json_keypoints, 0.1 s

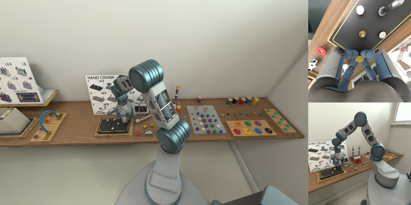R 519 -117 51, 0 0 -100, 71 -70 0, 17, tips 0 -17 156, 17 0 157, 0 18 156, -19 0 157. Base. Head -43 45. Camera 0 108 742, 52 -48 -71, -68 -73 0
{"arm": {"points": [518.8, -117.3, 171.1, 505.5, -104.1, 51.2, 531.9, -130.0, 51.1], "thumb": [0.0, -17.4, 156.1], "index": [17.0, 0.0, 156.9], "middle": [0.0, 18.5, 156.4], "ring": [-18.7, 0.0, 156.8]}, "base": [0.0, 0.0, 0.000], "head": [-0.753, 0.785]}

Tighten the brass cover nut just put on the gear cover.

{"arm": {"points": [518.7, -118.8, 172.0, 515.1, -108.2, 52.1, 522.4, -128.9, 52.0], "thumb": [0.0, 10.0, 137.4], "index": [-24.5, 0.0, 123.2], "middle": [0.0, -22.2, 124.4], "ring": [23.0, 0.0, 123.8]}, "base": [0.0, 0.0, -0.001]}
